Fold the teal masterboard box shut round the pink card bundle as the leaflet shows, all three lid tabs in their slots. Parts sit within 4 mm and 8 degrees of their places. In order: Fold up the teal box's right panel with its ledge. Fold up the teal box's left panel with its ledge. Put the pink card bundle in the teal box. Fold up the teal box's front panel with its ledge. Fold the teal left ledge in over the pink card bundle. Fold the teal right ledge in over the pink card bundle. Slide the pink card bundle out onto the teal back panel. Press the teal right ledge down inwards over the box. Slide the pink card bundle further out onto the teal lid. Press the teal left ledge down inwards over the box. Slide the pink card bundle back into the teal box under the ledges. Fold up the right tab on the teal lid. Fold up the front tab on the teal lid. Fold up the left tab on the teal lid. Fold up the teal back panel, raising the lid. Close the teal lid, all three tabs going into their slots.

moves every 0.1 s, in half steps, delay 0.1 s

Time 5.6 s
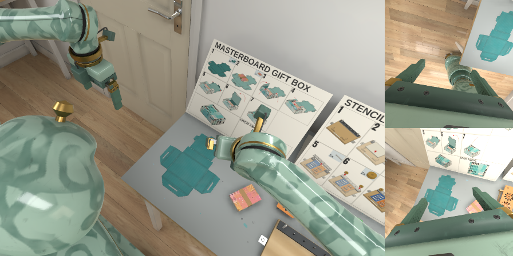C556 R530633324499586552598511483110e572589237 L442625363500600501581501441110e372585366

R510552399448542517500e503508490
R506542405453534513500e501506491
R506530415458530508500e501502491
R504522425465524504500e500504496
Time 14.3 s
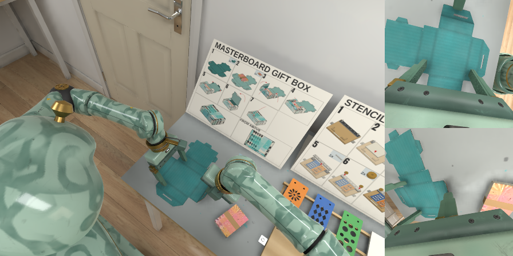C556 R520681318478596516579527444000e574620251 L493686335535590476441501419102e406641374

R527510482
R527512482
R516508487
R507502495
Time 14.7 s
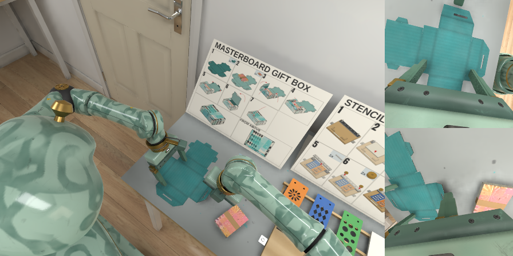C556 R525683315483598512580521443000e574619249 L493686335535590476441501419102e406641374

hold
hold
R496508502
R493514505
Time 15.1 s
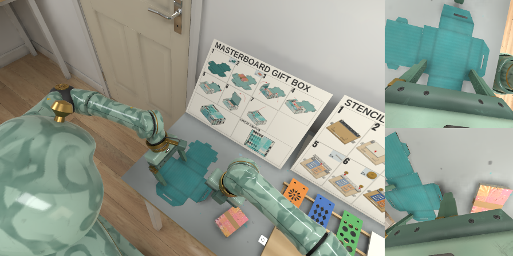C556 R525683315483598512580521443000e575619248 L493686335535590476441501419102e406641374

R489512509499500498500
R485506511498500494500
R485502511493500488500
R485504511486500482500
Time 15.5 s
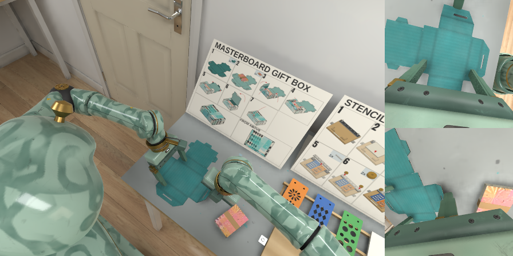C556 R523685316488599510581515443000e573619254 L493686335535591476441501419102e406641374

R483508511485500480500 L498514494
R489506509487502479500
R491502506490502487500
R493500505495500493500
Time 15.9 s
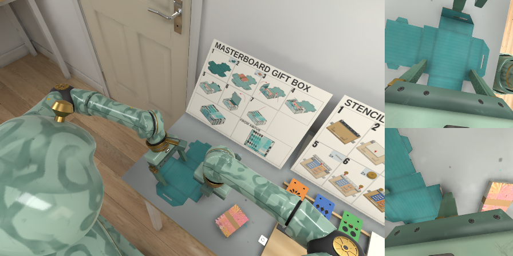C556 R521686318500600501581500442000e569616264 L493686335535590476441501419102e406641374

R495498504
hold
R497494503501500502500
R497490503504500505500
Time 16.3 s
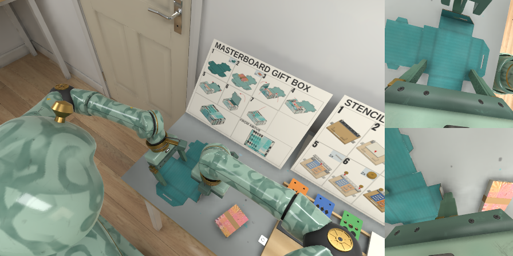C556 R520686318502600499581497442000e567614267 L493686335535590476441501419102e406641374

R495486504506500509500
R492484507509500511500
R489484509513500516500
R487486510516500524500e518528460
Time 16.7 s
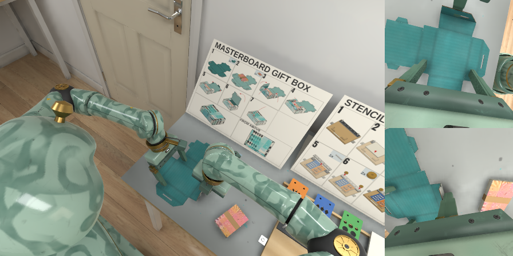C556 R520683319497600503581505442000e569614265 L493686335535590476441501419102e406641374

R482490514518500527500e518538458
R474496517520500528500
R470504521520500528500
R467514524520500528500
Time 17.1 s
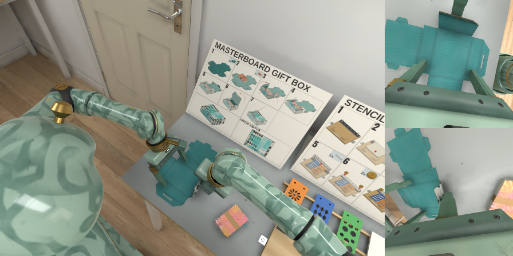C556 R515681322476595517578530445000e572622256 L493686335535590476441501419102e406641374

R472512522519500527500
R475512519518500523500
R480512515513502516500
R483510511507500512500
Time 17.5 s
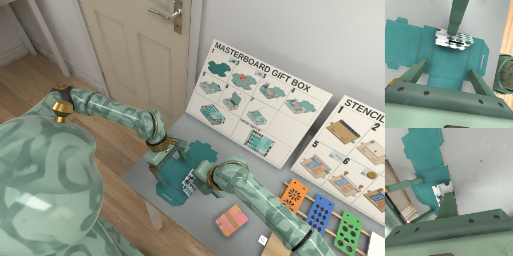C556 R509684326461588529571548449000e572631251 L493686335535590476441501419102e406641374

R490506506
R493504503
hold
hold
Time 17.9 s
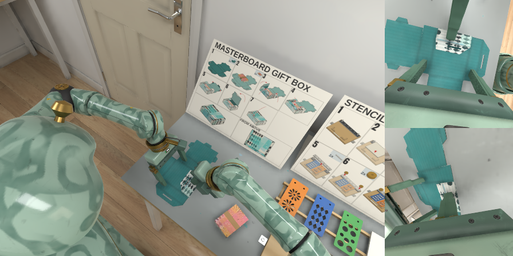C556 R508684327459586530570551450000e572632251 L493686335535590476441501419102e406641374

hold
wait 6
R504494494498500496500 L498502496
R513482488494500490500 L498488501499498503460
R527470481489500483500 L493480505499486507460
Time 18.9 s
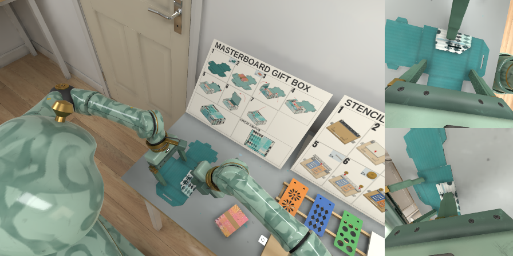C556 R509683326461588528572548449000e573630252 L493685335534591476442500419100e406641374

R535462475485500480500 L489478509499470509460
R540460471485500480500 L484484513498462512460
R538460472489496483500 L483488516499462513460
R518466482500478485500 L482490518499462513469
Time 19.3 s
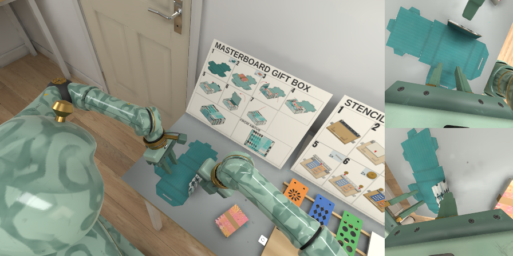C556 R516676321472594520577534446000e574622252 L491682338533593482460496408020e406636375

R496476495513456488540 L481492516499462513500
R482484503517444489540 L479494517499462513500
R481490506520442490540 L477496518499462513500
R479494506520444490540 L477498518500462511500
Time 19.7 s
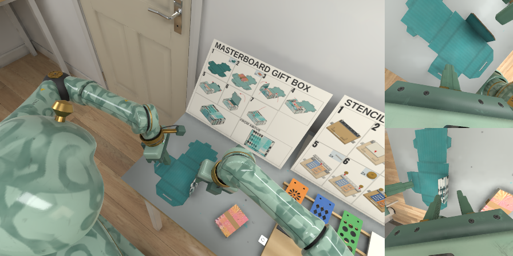C556 R516671320475594521592530476049e574619251 L487680341528595490488493401000e405631377

R477500507520444490540 L479500517500462511500
R480506508520444490524 L479500517499462513500
R482512509520444490500 L477500518499462513500e499486503
R484516509520444490500 L477500518499462513500
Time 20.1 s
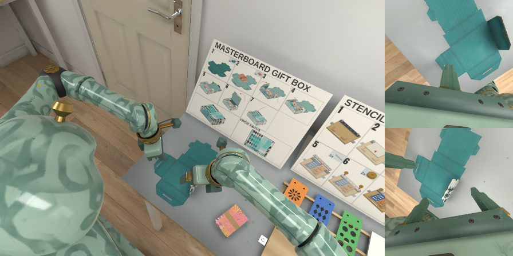C556 R511672322472593523595524519102e573623253 L482680345522598496517493402000e404627377

R485516511520442490500 L477500518499462513500
R487516510520442490500 L479500517499462513500
R486518508520444492500 L478500515498462512500
R487518505520444492500 L477502518498462512500
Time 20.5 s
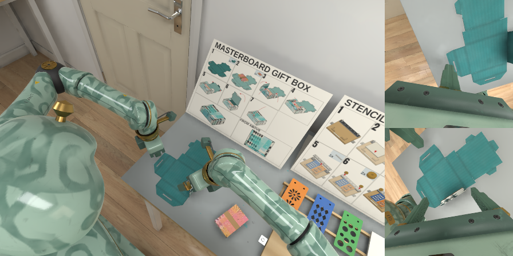C556 R508675324469592524579511560102e572628255 L478680349513599500544494410000e404623378

R488518507520448490500 L478504515499462513500
R490520506512466493500 L489508509499462513500
R491520504 L496512502501462513500
R496520502 L501518497501462513500
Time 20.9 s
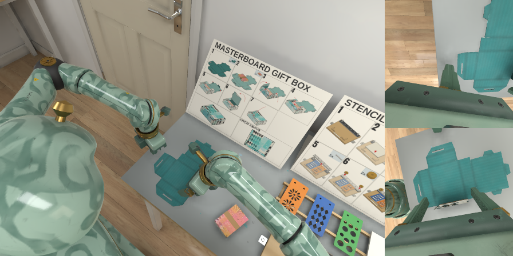C556 R506680326466591524558500582102e570634256 L474682352504600502568499426000e404619378

R498522501 L504520494500464511500
R499522498 L502518495499476507500
R499518498 L501516497
R499516498 L499514498
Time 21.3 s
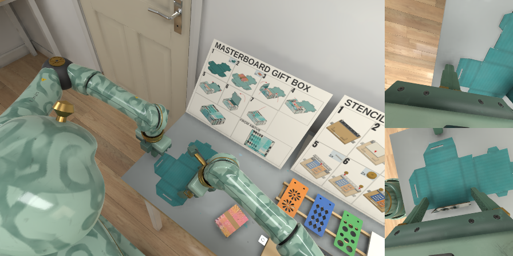C556 R506684326466591524558500582102e569637256 L475686351497600502582504442000e410618378

R500514500 L499512498
R500512500
hold
hold
R500512500 L505504491
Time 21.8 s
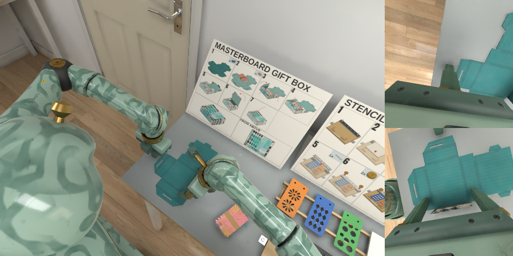C556 R505685326465591524558500582102e569638256 L475687351497600502582503442000e410620378

L512500487
L515500483
L515500489
L510500494
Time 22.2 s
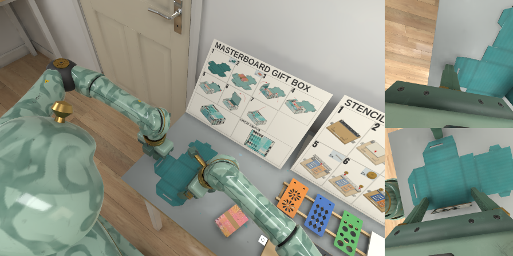C556 R505685326465591524558500582102e569638256 L477687349497600502582504442000e414619377

hold
L507496495498500496500
L507494495495500493500
L507490497491500489500
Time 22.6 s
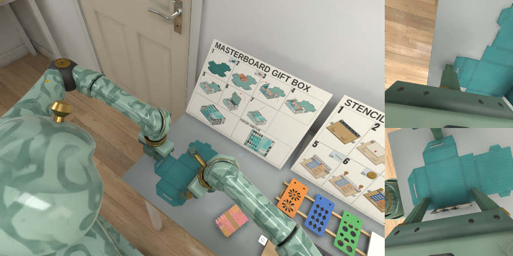C556 R506685326466591524558500581102e569638256 L477686349498600502582503443000e413619377

R498514501502500499500 L507488495488502481500
L507486495484500476500
L507486495483500474500
R500514500 L506488498484500476500
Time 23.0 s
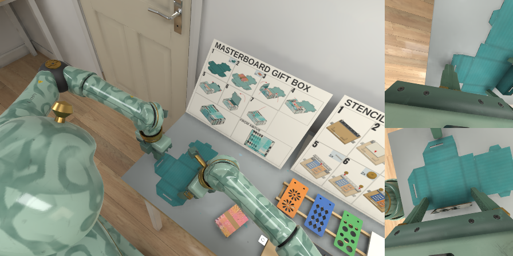C556 R506685326465591525558500581102e569638255 L478684348510599493581488443000e407622378

L506488498485500480500
L508490494487500484500
L510492494490500487500
L513494490498500496500
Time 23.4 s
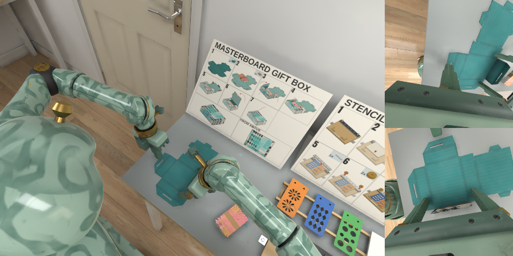C556 R506685326465590525558500581102e569638255 L479682347523596483578472444000e398625378

L515496489505500507500
L504500498507500512500e529494501
L486504512507500512500
L473510519505500507500
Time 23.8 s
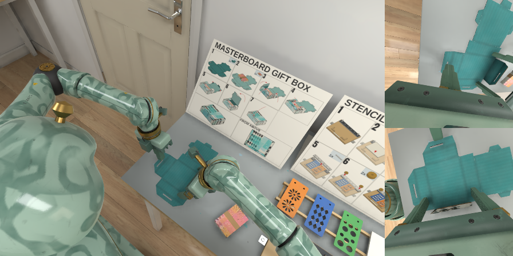C556 R506685326465590525558500581102e569638255 L481682346519597486579477444000e402625378

L473514519
L483510511
hold
L500500500
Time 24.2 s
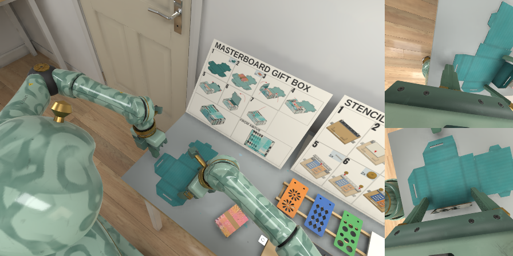C556 R506685326465590525558500581102e569638255 L476684349517598488580479443000e398625378

hold
L500502500502500504500
L498504501515500522500
L495506504527500539500
L498510505524500531500
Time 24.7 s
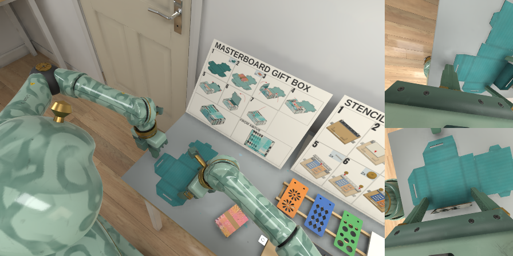C556 R506685326465591524558500581102e569638255 L476684349507600495581491442000e407621378

L499514503
L496514502
L498512501
hold
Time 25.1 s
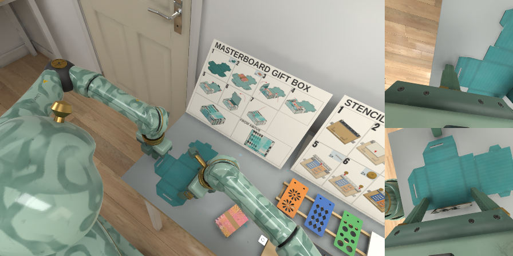C556 R506685326465591525558500581102e569638255 L475687350498600502582503442000e411620378

hold
L506502498
L511502495498502501500
L514500492
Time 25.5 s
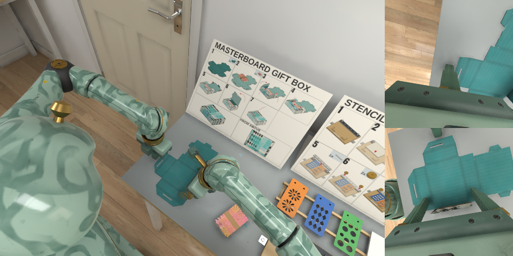C556 R506685326465591524558500581102e569638255 L475687350498600502582503442000e411620377

L514500492
L510500494
hold
L509498494
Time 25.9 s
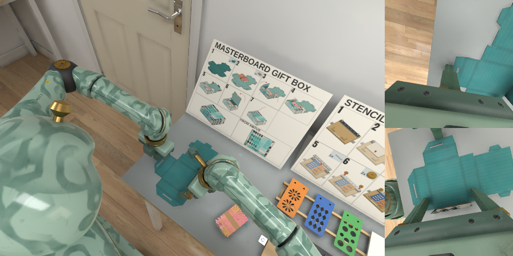C556 R506685326466591524558500581102e569638255 L477687349497600502581504442000e414620377

L507494495498500494500
L509490494492500486500
L509488494485500480500
L507488495484500476500
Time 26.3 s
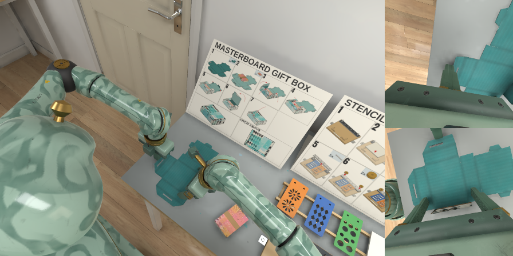C556 R506685326466591524558500581102e569638255 L477686349500600501581500442000e412620377

L506488498484500476500
L504488498484500476500
L506488498485500480500
L509490496487500484500
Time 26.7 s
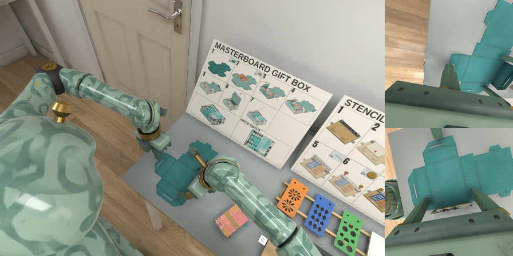C556 R506685326465591525558500581102e569638255 L479683348516598489580480443000e402625378

L510492494491500489500
L513494490498500496500
L514498488504500505500
L504502498507500512500
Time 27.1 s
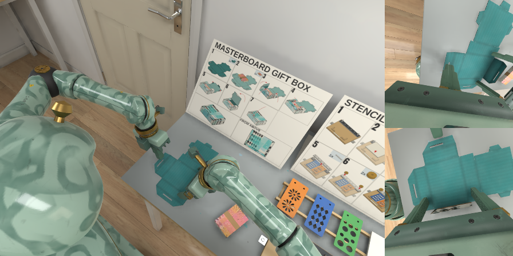C556 R506685326465591525558500581102e569638255 L481681346524596483578471444000e399627377

L485506511507500512500
L475508519505500507500
L473512519
L482510514
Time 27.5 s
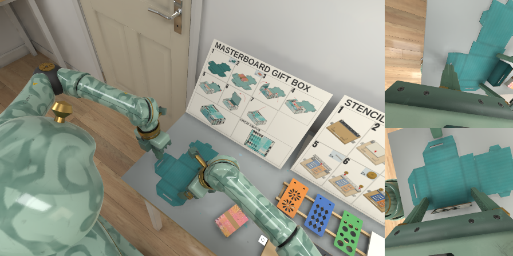C556 R506685326465591525558500581102e569638255 L479682348517598488579479443000e401625378

hold
hold
hold
L496504502515500522500
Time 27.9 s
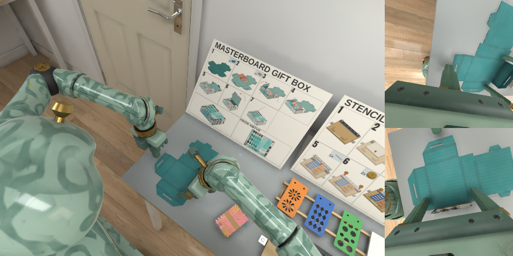C556 R506685326465591525558500581102e569638255 L477684349517598488579479443000e398625378

L493508505528500543500
L496510506524500533500
L497514503
L496516502
